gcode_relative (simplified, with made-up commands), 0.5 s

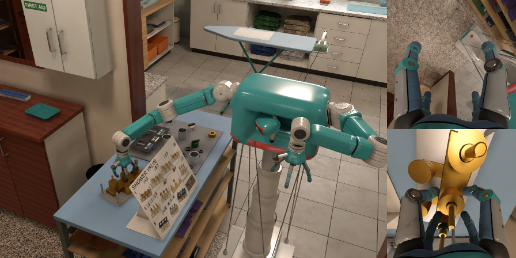R 366 -670 72, 0 0 -100, -70 -71 -1, 58, tips 0 -36 123, 35 0 123, 0 35 123, -35 0 123. L 396 141 391, 0 0 -100, 0 -100 0, 126, tips 0 73 123, 73 0 123, 0 -73 123, -73 0 123. Base. Camera 1597 234 1348, -77 -33 -55, -41 91 2

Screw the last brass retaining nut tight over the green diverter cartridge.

T1 G91 G1 X0.2 Y0.3 Z24.2 A-0.1 B0.1 C42.1 S58.5
